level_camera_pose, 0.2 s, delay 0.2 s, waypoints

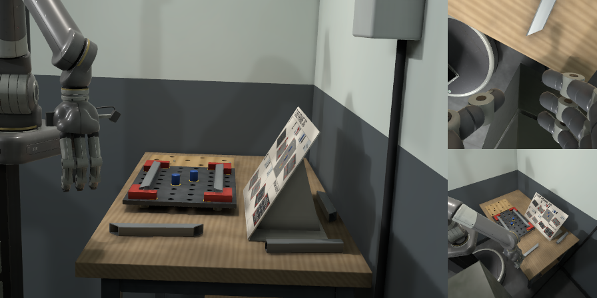R -323 356 1328, 0 100 0, 41 0 -91, 44, tips 0 -35 176, 30 33 178, 0 32 178, -30 33 178. Base. Camera 483, 1 21 98, 100 -4 0
R419589582500600500541500409044t500500500i500500500m500500500r500500500 B500500500

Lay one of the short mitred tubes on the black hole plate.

B514500499
